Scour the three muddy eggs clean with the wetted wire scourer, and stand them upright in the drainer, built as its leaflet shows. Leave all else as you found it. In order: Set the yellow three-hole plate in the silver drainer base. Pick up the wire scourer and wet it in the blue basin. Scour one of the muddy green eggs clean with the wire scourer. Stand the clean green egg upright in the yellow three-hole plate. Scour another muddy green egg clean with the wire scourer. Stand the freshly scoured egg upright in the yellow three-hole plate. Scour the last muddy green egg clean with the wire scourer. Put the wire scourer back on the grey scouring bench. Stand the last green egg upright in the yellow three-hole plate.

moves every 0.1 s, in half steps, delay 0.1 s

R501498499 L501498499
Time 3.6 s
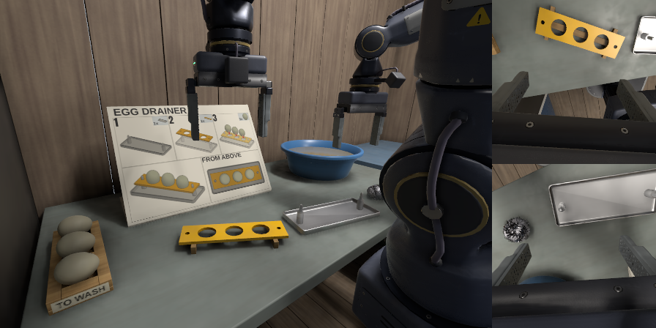C516 R573528398500600500406500466110e640438372 L496516352500600500594500534110e538436289

B499501505
B498504519
B496509538
B494513555
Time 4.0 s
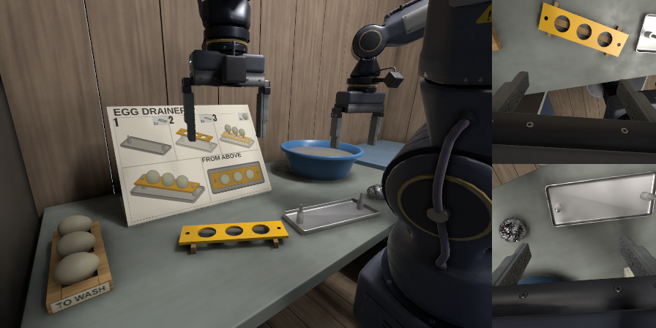C516 R570528396500600500407500463110e638438373 L495515348500600500593500537110e538436287

B492514564
B492514567
B492513562
B494511549
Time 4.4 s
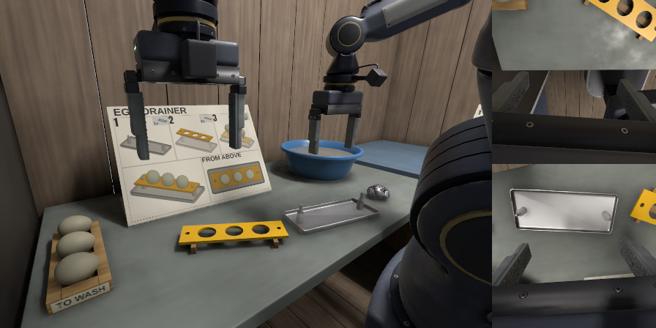C516 R551528382500600500415500447110e624438372 L486515321500600500585500553110e539436271

B496508532
hold
hold
hold
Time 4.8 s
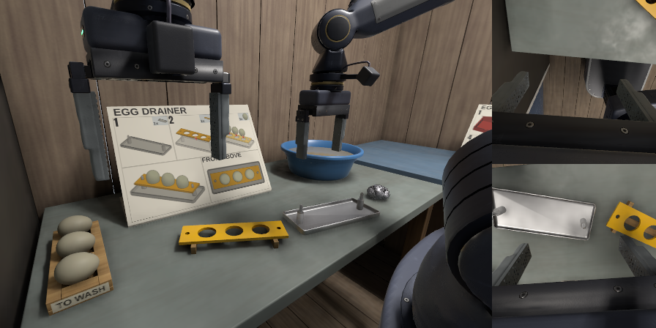C516 R544528375500600500420500441110e615438370 L483516309500600500580500559110e541436261

hold
hold
R514502508500512500500 L506504508500522500500
R530508517500526500494 L509514519500548500494
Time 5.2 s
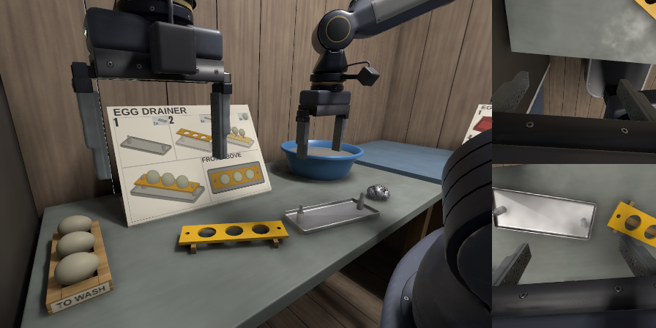C516 R544528376500600500419500441110e615438370 L483516310500600500581500559110e541436261

R554514533500546500500 L514528538500568500500
R571518544500562500490 L518540554500578500489
R581522553500574500500 L521550569501590501500
R583524552501574501496 L523554573501596501495
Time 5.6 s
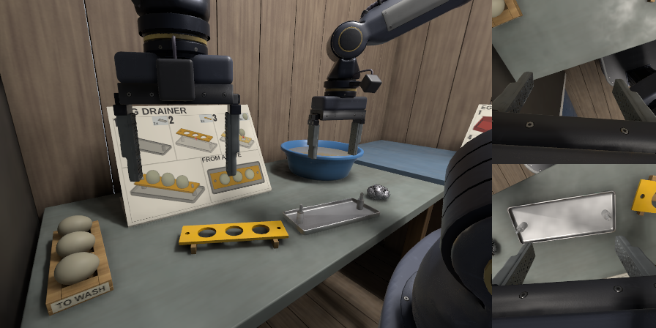C516 R555531383500600500404500473100e622437370 L486522319501600500599500513099e536436264

R583524552501576501500 L524556574501600501500
R583522552500574500495 L523556573500600500495
R583522552500576500500 L521556571500602500500
R584524553500576500496 L521556571501600501496
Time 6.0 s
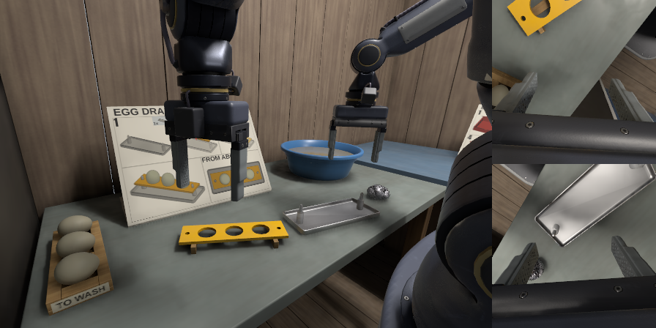C516 R572536394500600500403500526091e632435369 L490534334500600499584499445089e526438273

R581526551500570500500 L521552566501592501500
R581530551500564500500 L521552563501586501500
R574534547501552499500 L518548560500574500500
R571538544501542499500 L518546557501560499500
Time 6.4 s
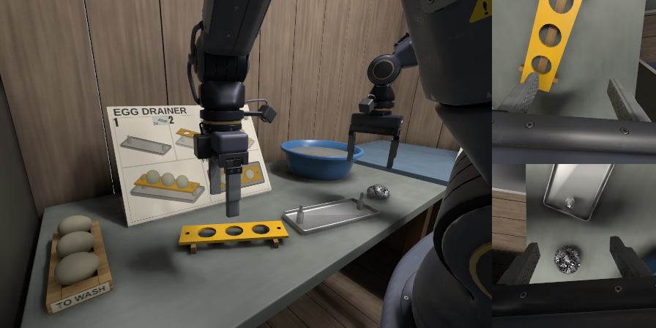C516 R588542404499600500427500568087e639435369 L494545348500600500534500406085e515441285

R565544541501528499500 L515544552503536500500
R558546537500518500497 L513538542
R544538527500508500497 L510526528
R529526516500502500497 L505516515
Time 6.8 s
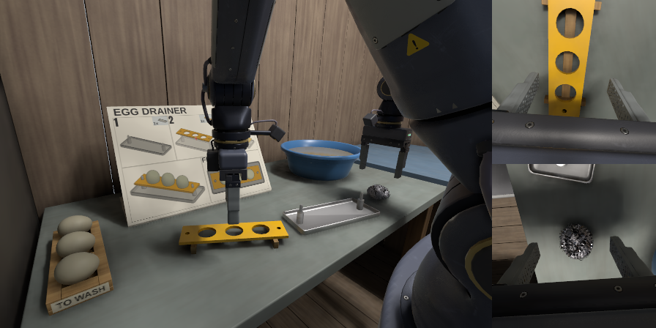C516 R600552413500600500441500581087e638436373 L497554358500600500513500401085e508446296

R513512507 L502506507
hold
hold
R501498499
hold
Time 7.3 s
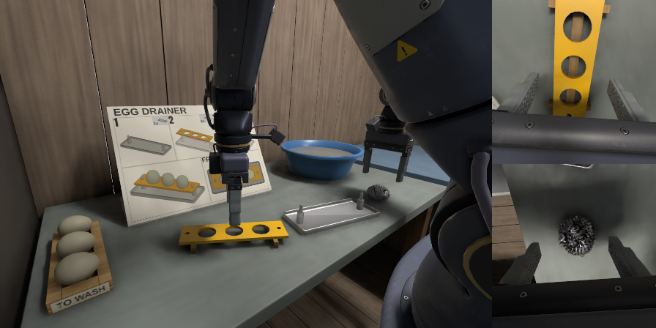C516 R603554414500600500441500581084e637437375 L497556359500600501513501401085e507447299

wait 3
R500498497 L503498497
hold
hold
R501498499
hold
R503500500 L500500497
R506504505 L501510499
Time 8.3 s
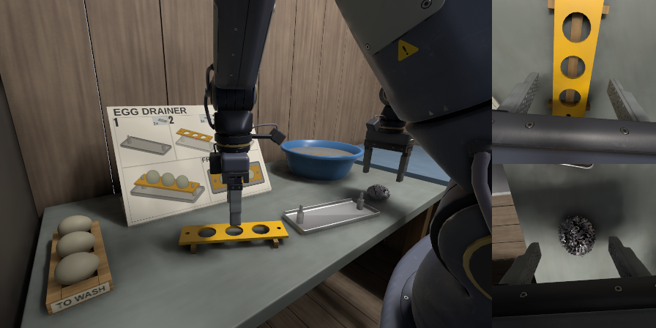C516 R603554414500600500441500581084e638437375 L497555359500600501513501401085e507447299

R510510512 L503522500497500500500
R512522514501498499500 L503538503
R509532511 L502548504500502500500
R506538505 L503550500
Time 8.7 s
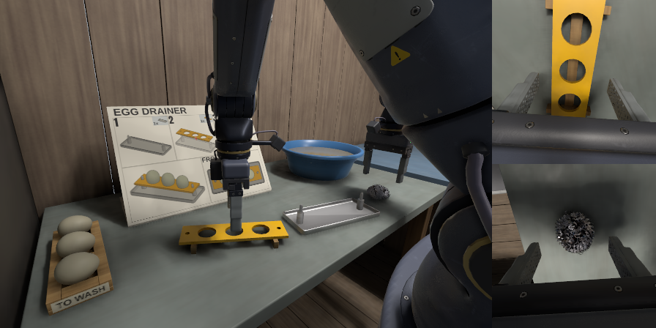C516 R604556416500600500440500580084e636438377 L497560360500600499513499401085e505449302

R504540501501500501500 L501544499
R501538499 L501530499
R500536497500500500460 L501520499500500500471
R500530497500500500460
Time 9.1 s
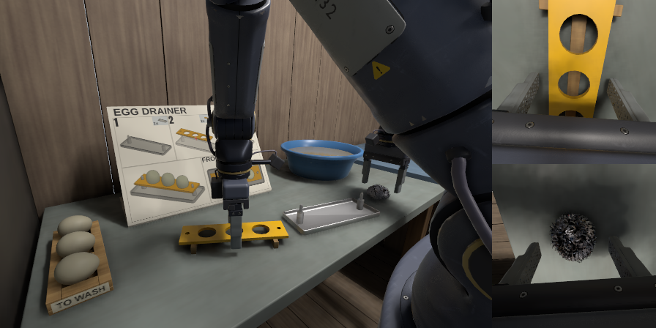C516 R605565417500600501440500580084e630440382 L498569360500600500512500401085e502453307

R501520499500500500460
R501508499 L500498500
hold
R501498499500500500460
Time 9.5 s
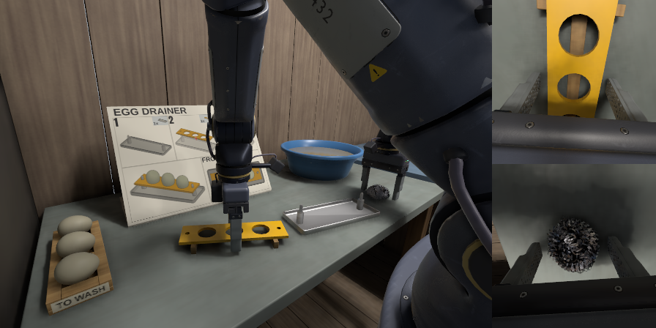C516 R605569417500600500440500580074e627442385 L497570360500600499512499401074e502454307

R501498499500500500470
L501500499500500500494
hold
hold
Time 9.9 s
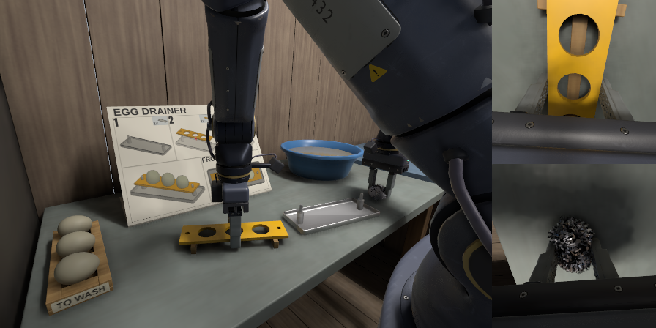C516 R605569417500600500440500580032e627442385 L497570360500600499512499401059e502454307

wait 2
R501484499 L501492499
R501464499 L501484499
R501432499 L501474499
R500412497 L500470497
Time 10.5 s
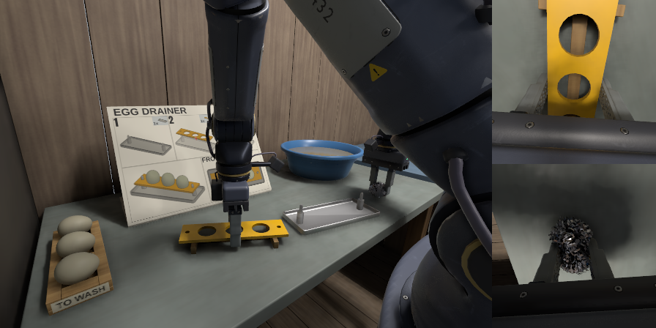C516 R605566417500600500440500580031e629441383 L497569360500600499512499401059e502453307

R499402501 L501462499
R497404506500502503500 L503458500
R488412519497506506500 L504456504
R477428536496510510500 L510460507
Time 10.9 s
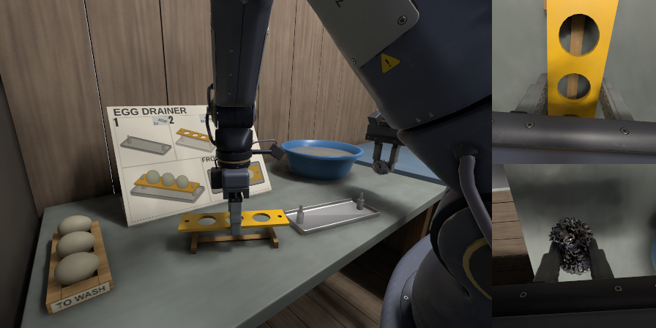C516 R605548418499600501440499580031e642436372 L498562360500600500512499401059e505450303

R463448561492516514500 L516466512500498500500
R451462583491522522500 L522468515500496500500
R440478597490526526500 L526472519500494500500
R432488609488530530500 L532476524500492500500
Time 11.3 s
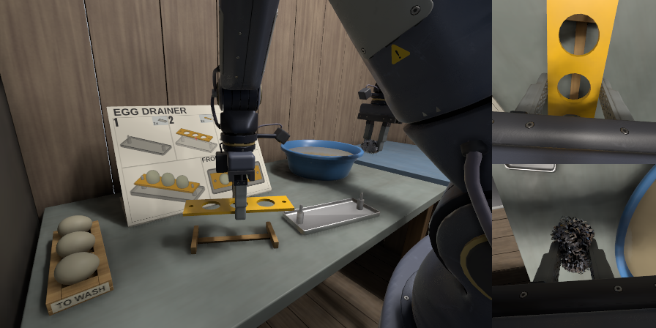C516 R598536429489599497450497586031e640437374 L500555362500600499514499401059e507448301

R434498607488530530500 L539484531500490500500
R439506602491528527500 L548490536500490500500
R447516590491524524500 L555494540500488500500
R455528578492520520500 L557496544501488501500
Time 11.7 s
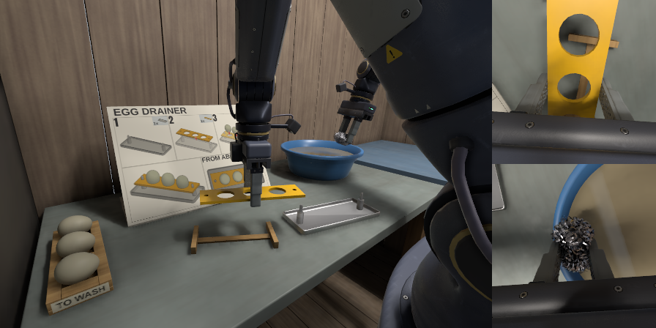C516 R584535451469595493469497595031e629445389 L508551368500600499520499402059e510447305

R463542564495516517500 L560500547501488501500
R468554552496514513500 L564502548500488500500
R475564542499512510500 L563504550501486499500
R477570536499510507500 L561504548501486499500
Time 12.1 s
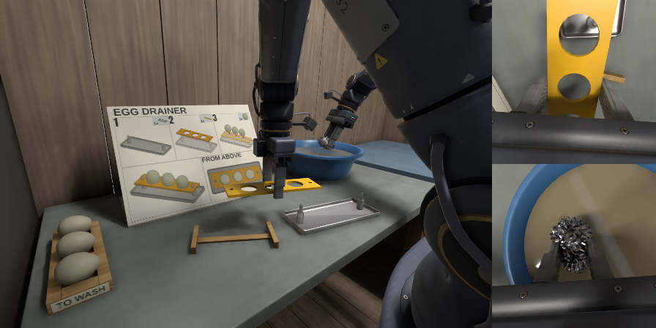C516 R576543465457590493481499598031e623455402 L520551378499600499529500404059e514448314

R480570533499508507500 L556502543501488499500
R481564532499506507500 L547502535500490500500
R485552525499506507500 L538502527500492500500
R489536515 L526502519501492501500
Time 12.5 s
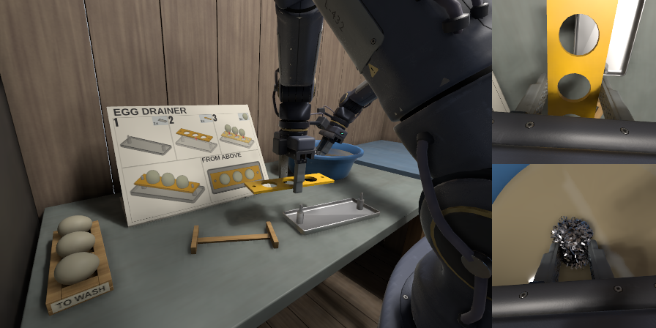C516 R572557473452587494486500599031e620466411 L532552388500600500537500407059e518450324

R495516506 L513498509
hold
hold
hold
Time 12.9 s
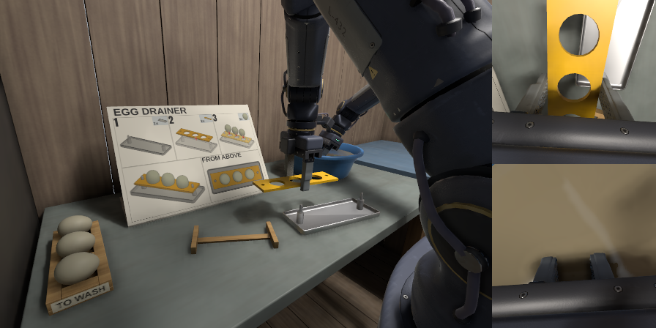C516 R570562475450587494488500599031e619471414 L535553391499600500540500409059e520451326

hold
hold
hold
L498500496
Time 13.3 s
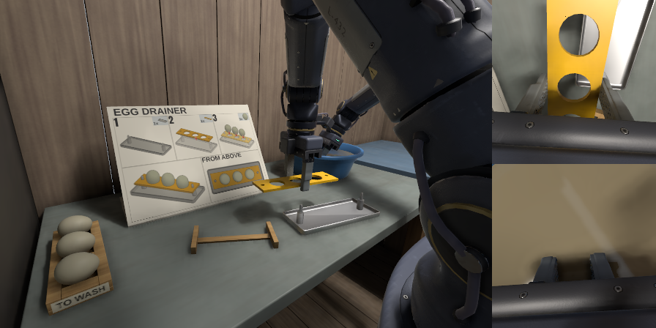C516 R570562475450587494488500599031e619471414 L535553390500600500540500409059e520451326

hold
hold
hold
L511498497
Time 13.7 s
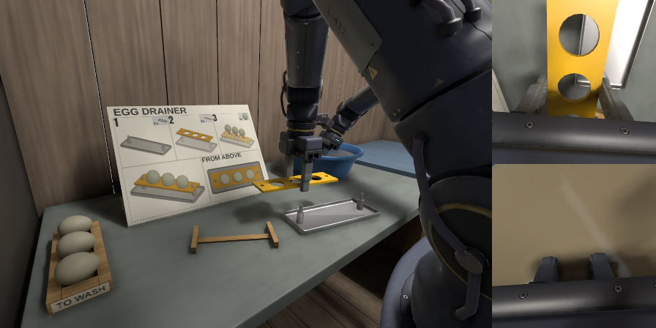C516 R570562475450587494488500599031e619471414 L535553390500600500540500409059e520451326

L525500493
L546504491
L560506488499502499500
L570506486
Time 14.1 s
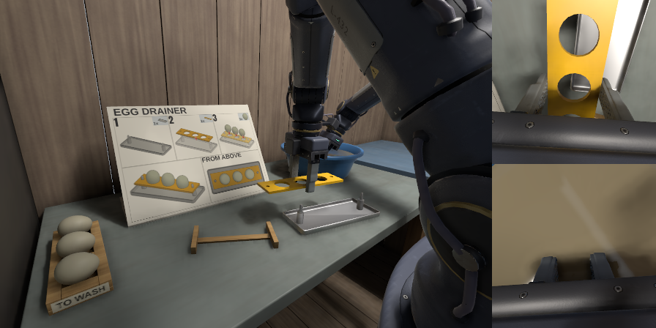C516 R570562475450587494488500599031e619471414 L540553390499600500540500409059e522450327

L572506484501502499500
L563510485
L553514487
L534522493
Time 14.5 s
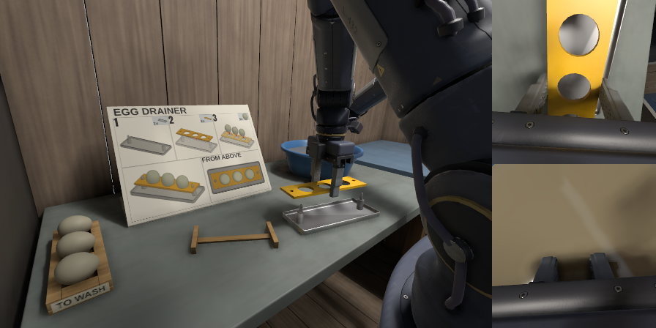C516 R570562475450587494488500599031e619471414 L554555387500600500539500408059e528449329

L515528495
L503530497
L500528497
L500526497
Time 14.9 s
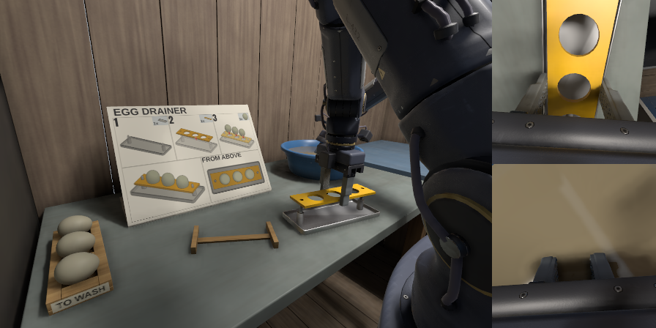C516 R570562475450587494488500599031e619471414 L558561386500600500539500408059e530451333

L500522497
L500516497
L500510497500500500521
L500504497
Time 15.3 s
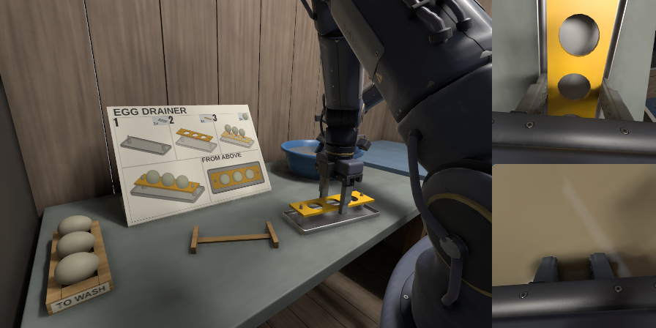C516 R570562475450587494488500599031e619471414 L558566386500600500539500408059e530453336

hold
hold
hold
hold
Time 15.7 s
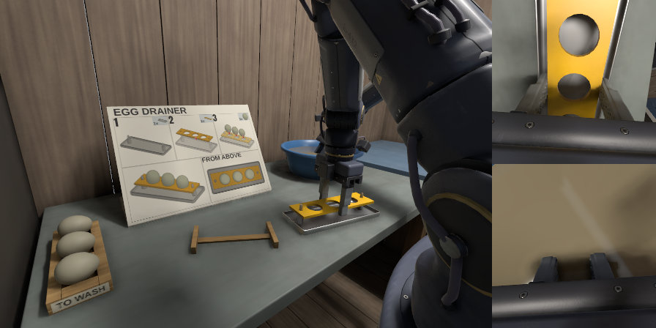C516 R570562475450587494488500599031e619471414 L558566386500600500539500408059e531453336

hold
hold
hold
hold
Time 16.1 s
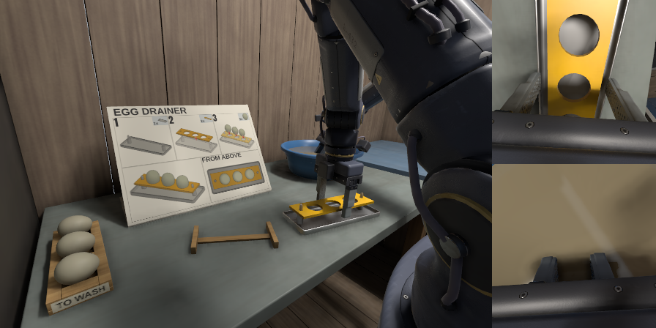C516 R570562475450587494488500599031e619471414 L558566386500600500539500408080e530453336

L499486499
L499470499
L497446497
L491434492
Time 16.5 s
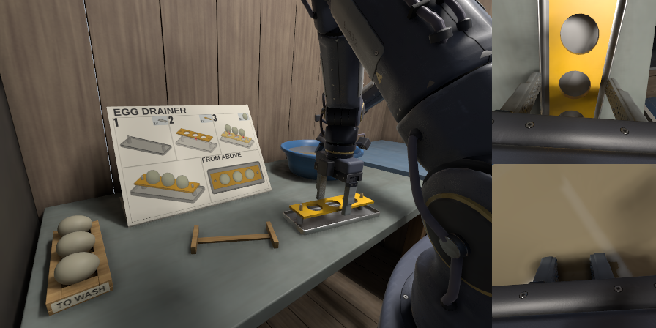C516 R570562475450587494488500599031e619471414 L558564386500600500539500408080e530452335

L470436483499500501500
L445452471497498503496
L416472455496496504500
L393484442495494506495
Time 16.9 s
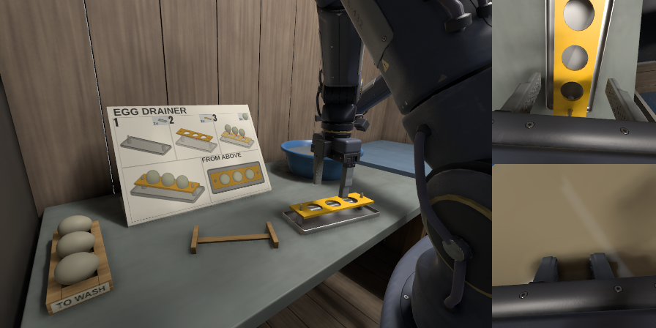C516 R570562475450587494488500599031e619471414 L552552383499600499539500408080e527447325

L380492435496494507500
L371496433495494509500
L371498433495494509495
L371498433495492509500
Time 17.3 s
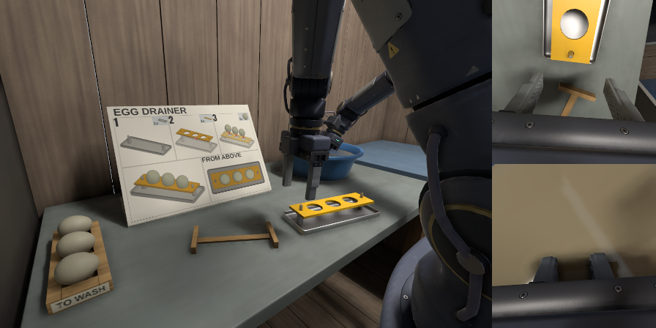C516 R570562475450587494488500599031e619471414 L529550371495600496543499410075e520444312

L373498434496492507500
L374498433495492509495
L371496433495492509500
L374496433495492509497
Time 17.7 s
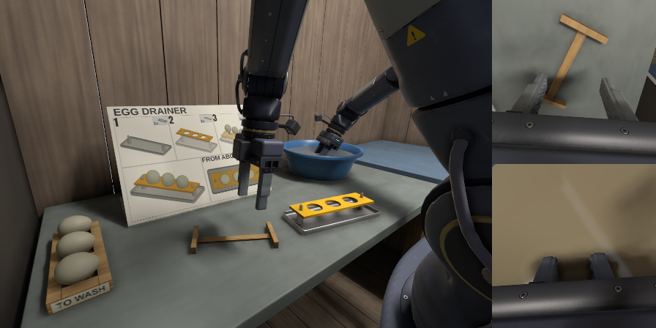C516 R570562475450587494488500599031e619471414 L503550358490599493548498412065e515443301

L373496434495492509500
L373498434496494510500
L374496436498494509500
L373496434498492509495
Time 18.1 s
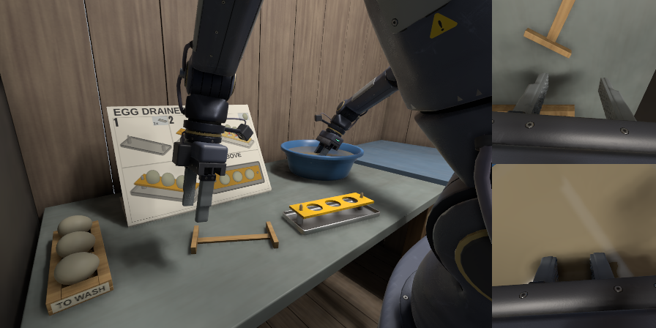C516 R570562475450587494488500599031e619471414 L477549345485598489553498415062e511444295

L380500438496492507500
L386506441496494507500
L400512449497496506500
L419516458500496506500
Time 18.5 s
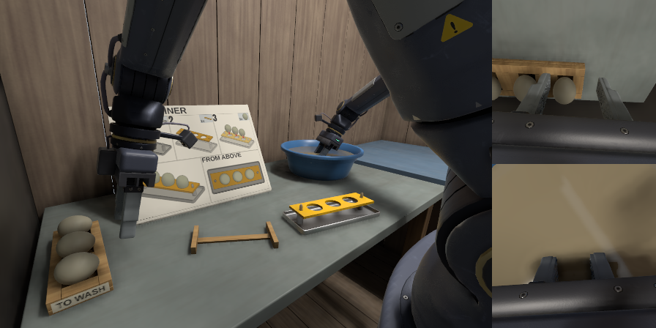C516 R570562475450587494488500599031e619471414 L451549332482597485557498418057e506448293

L442516468500496506500
L464512480500496503500
L486506492
hold
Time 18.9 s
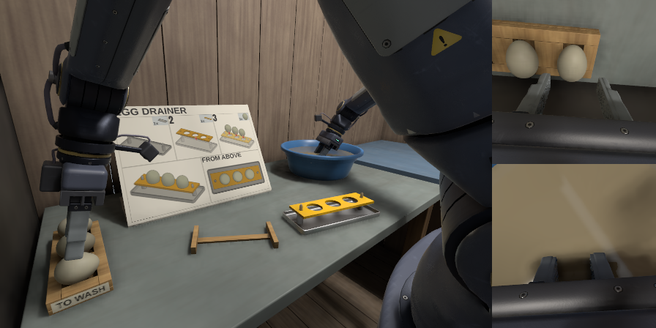C516 R570562475450587494488500599031e619471414 L438553325480597484559499419057e500452293

hold
hold
hold
hold
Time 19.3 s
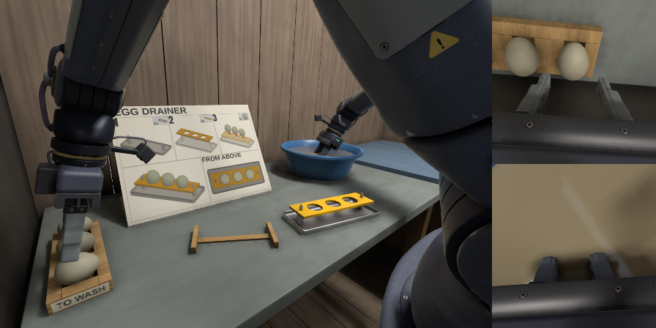C516 R570562475450587494488500599031e619471414 L438553325480597484559500420057e500452293

L504498501
hold
hold
hold
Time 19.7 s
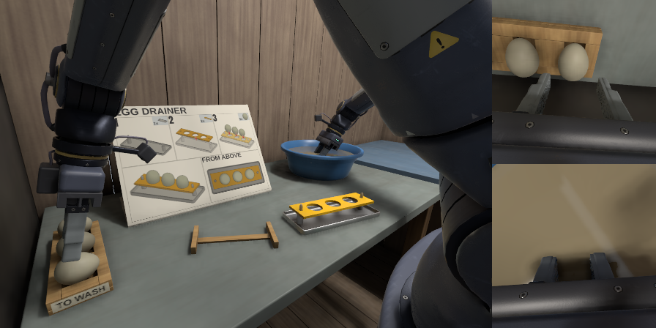C516 R570562475450587494488500599031e619471414 L438553326480597484559500420057e500452293

L501500499501494501500
L501500499503486503500
L501500499504474504500
L501502499504464504500
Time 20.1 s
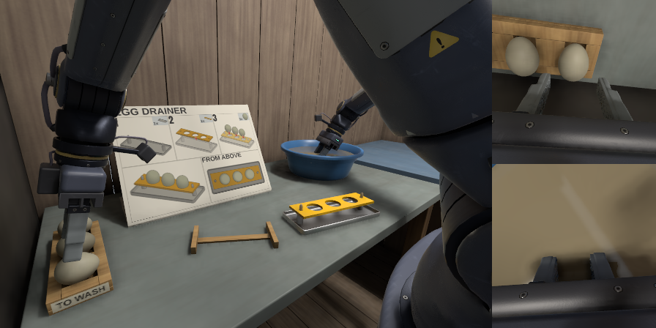C516 R570562475450587494488500599031e619471414 L438553326479597484563501422057e500452294

L501502499507460504500
L501502499507460504500
L501500496506460505500
L501502499506460505500
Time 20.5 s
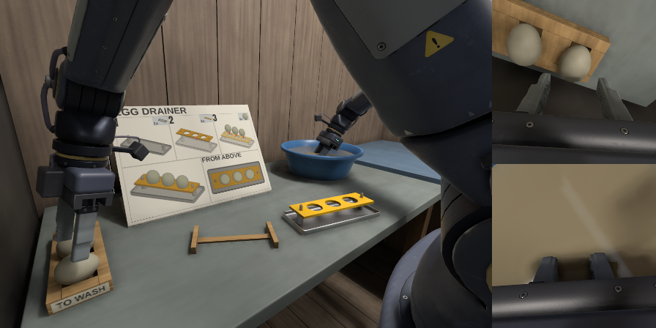C516 R570562475450587494488500599031e619471414 L438554325481597483581506442057e500452295

L501502499506460505500
L501502499507460504500
L501500499507460504500
L503502497506460505500
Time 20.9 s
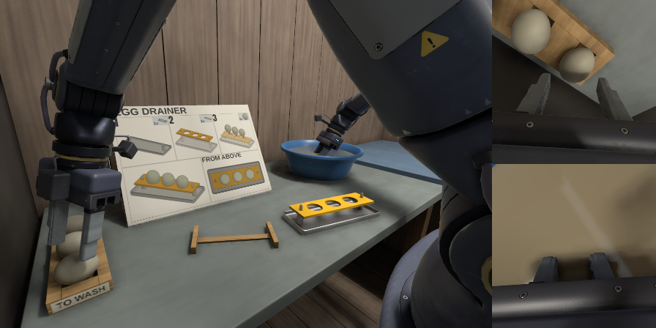C516 R570562475450587494488500599031e619471414 L438554325483597482594511467057e500452298

L503502500506460505500
L501502499506460505500
L501500499509460505500
L501502499509460505500
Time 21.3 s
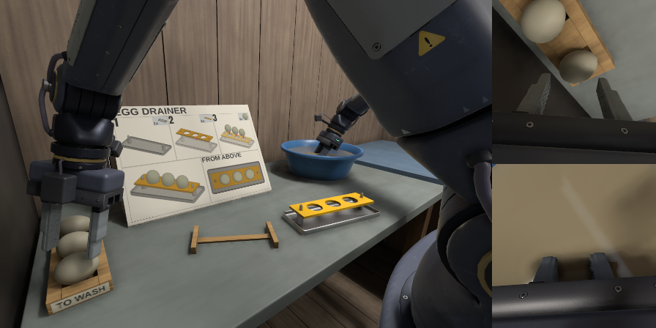C516 R570562475450587494488500599031e619471414 L438555325484597482599515496057e500453300

L501502499507460504500
L501502499506460505500
L501500499506460505500
L503502500506460505500
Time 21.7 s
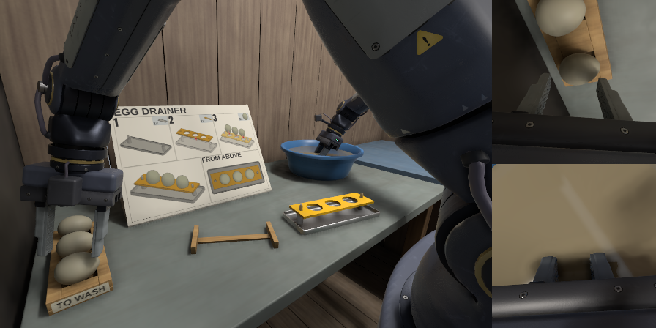C516 R570562475450587494488500599031e619471414 L438556325486597482595518525057e501453301

L501502499507460504500
L501502499507460504500
L501500499506460505500
L503502500506460505500
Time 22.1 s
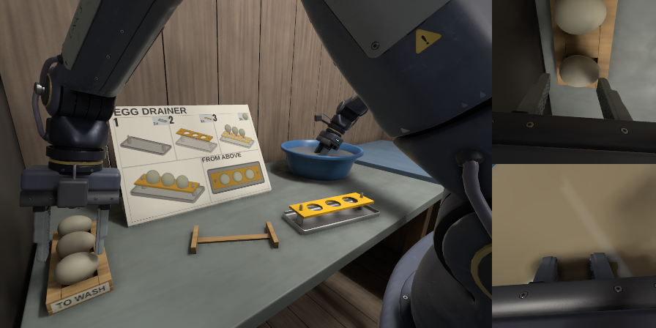C516 R570562475450587494488500599031e619471414 L438556325488598483583519552057e501453303

L501502501506460505500
L501502499507462504500
L501500499507460504500
L501500499509460505500
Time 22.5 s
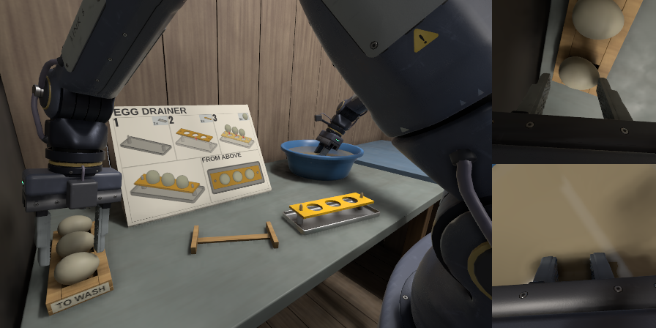C516 R570562475450587494488500599031e619471414 L438557326489598484565519574057e501453304

L500502500506460505500
L500502500506460505500
L500502500506460505500
L501502499506460505500
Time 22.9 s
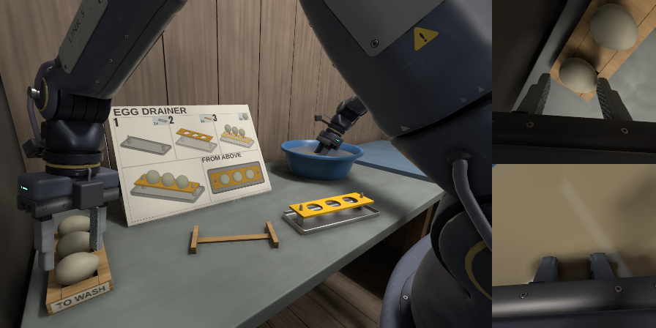C516 R570562475450587494488500599031e619471414 L438557326490598486540517590057e501454306

L501502499507460504500
L503502500507460504500
L501502499507460507500
L501502499506460505500
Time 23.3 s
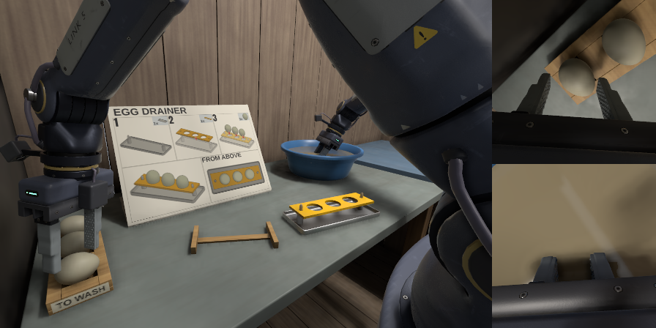C516 R570562475450587494488500599031e619471414 L438558326490599488512514598057e502454307

L500500500507460504500
L500500500507460504500
L500502500507460507500
L501502499506460505500
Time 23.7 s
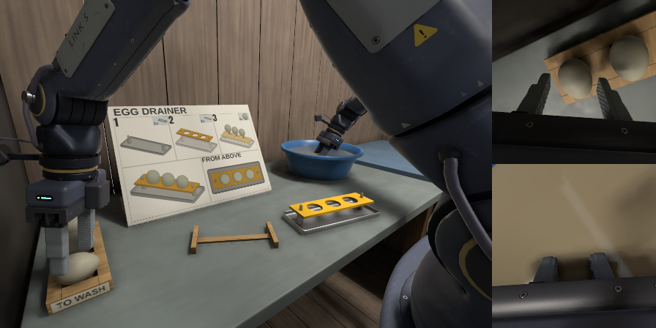C516 R570562475450587494488500599031e619471414 L438559326490599489483509598057e502454309

L501502499506460505500
L501502499506460505500
L500504500507462504500
L499508499507466504500
